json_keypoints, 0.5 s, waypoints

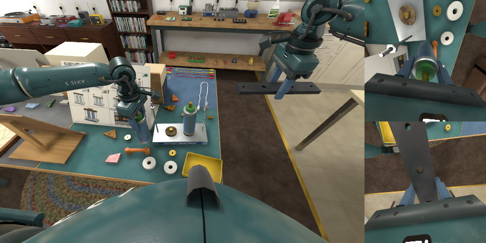R 507 -246 1104, 0 -1 -100, 99 11 0, 47. L 449 208 965, 0 0 -100, -98 20 0, 54. Base. Head 6 49. Camera 107 8 1377, 66 7 -75, 10 -99 0
{"right": {"points": [506.4, -244.9, 1224.1, 473.4, -249.4, 1104.0, 540.3, -241.9, 1104.2]}, "left": {"points": [449.1, 208.0, 1084.6, 412.9, 215.6, 964.7, 485.0, 200.8, 964.6]}, "base": [0.0, 0.0, 0.000], "head": [0.101, 0.852]}

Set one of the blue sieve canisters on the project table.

{"right": {"points": [506.2, -245.1, 1224.6, 479.0, -249.0, 1104.5, 534.2, -242.7, 1104.6]}, "left": {"points": [467.0, 229.0, 1036.8, 438.0, 239.7, 916.7, 496.6, 219.6, 916.8]}, "base": [-0.1, -0.1, 0.000]}
